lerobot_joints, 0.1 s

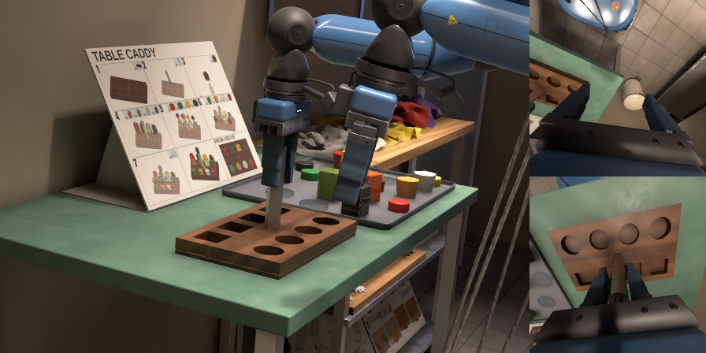R joints -32 9 86 0 -95 41, 434 1 111, 1 0 -100, 16 99 0, 34. L joints 6 -33 134 0 -91 0, 267 238 174, 17 2 -98, -12 99 0, 94. Torso joints 830. Base. Camera 46 1284 422, 30 -93 -23, -94 -32 8
{"right_j1.pos": -31.6, "right_j2.pos": 9.0, "right_j3.pos": 86.4, "right_j4.pos": -0.3, "right_j5.pos": -94.7, "right_j6.pos": 40.7, "right_grip.pos": 36, "left_j1.pos": 6.5, "left_j2.pos": -33.5, "left_j3.pos": 134.3, "left_j4.pos": -0.3, "left_j5.pos": -90.8, "left_j6.pos": 0.5, "left_grip.pos": 100, "t1.pos": 830.2, "forward.pos": 0.0, "left.pos": 0.0, "turn_left.pos": 0.0}

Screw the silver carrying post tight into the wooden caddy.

{"right_j1.pos": -31.5, "right_j2.pos": 9.0, "right_j3.pos": 86.6, "right_j4.pos": 0.0, "right_j5.pos": -94.8, "right_j6.pos": 13.1, "right_grip.pos": 36, "left_j1.pos": 6.5, "left_j2.pos": -33.5, "left_j3.pos": 134.3, "left_j4.pos": -0.3, "left_j5.pos": -90.8, "left_j6.pos": 0.5, "left_grip.pos": 100, "t1.pos": 830.2, "forward.pos": 0.0, "left.pos": 0.1, "turn_left.pos": 0.0}
